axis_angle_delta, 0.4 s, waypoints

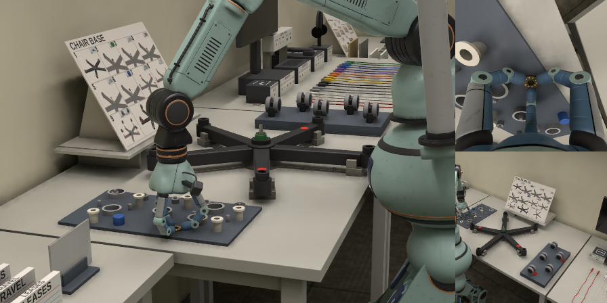R 397 380 6, 0 0 -100, 91 41 0, 20, tips 0 -18 131, 15 9 131, -16 9 131. Base. Camera -206 1663 582, 34 -90 -28, -94 -35 -2

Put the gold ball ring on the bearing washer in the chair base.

position: 0.0 0.0 1.2; rotation: -0.15 0.29 0.95 0.2; gripper: 0.5; thumb: 0.0 1.1 -0.7; index: -1.5 -0.9 -1.1; middle: 1.5 -0.9 -1.1
base: 0.0 0.0 0.0
